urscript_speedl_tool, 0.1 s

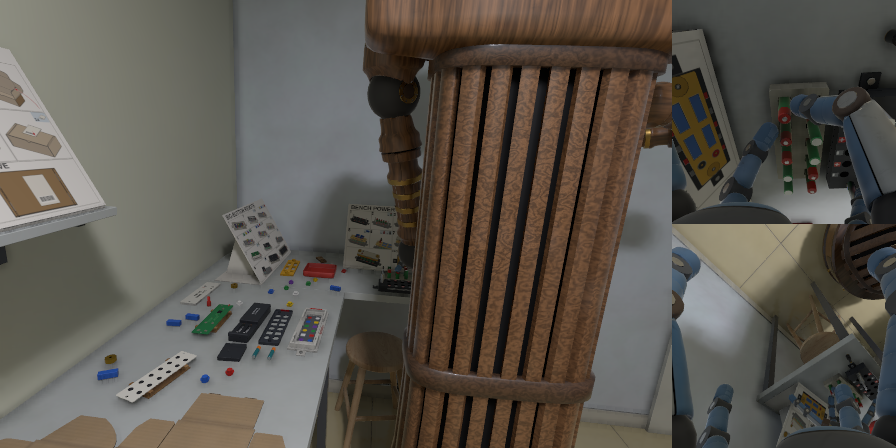R 751 266 1224, 0 100 0, -100 0 9, 195, tips 0 -110 179, 109 0 179, 0 109 179, -109 0 179. L 376 492 1403, 0 100 0, 58 0 -81, 25, tips 0 23 179, 146 0 157, 0 -22 179, -146 0 157. Base. Camera 553, 1 23 97, 100 -4 0

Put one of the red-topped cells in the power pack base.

speedl(in_tool([0.000, 0.000, 0.000, 0.00, 0.00, 0.00]), a=5) # right
rq_move(0) # right
set_thumb([0.000, 0.000, 0.000]) # right
set_index([0.000, 0.000, 0.000]) # right
set_middle([0.000, 0.000, 0.000]) # right
set_ring([0.000, 0.000, 0.000]) # right
speedl(in_tool([0.004, -0.007, 0.015, 0.00, 0.00, 0.00]), a=5) # left
rq_move(221) # left
set_thumb([0.000, 0.000, 0.000]) # left
set_index([0.000, 0.000, 0.000]) # left
set_middle([0.000, 0.000, 0.000]) # left
set_ring([0.000, 0.000, 0.000]) # left
set_base([0.000, 0.000, 0.00])
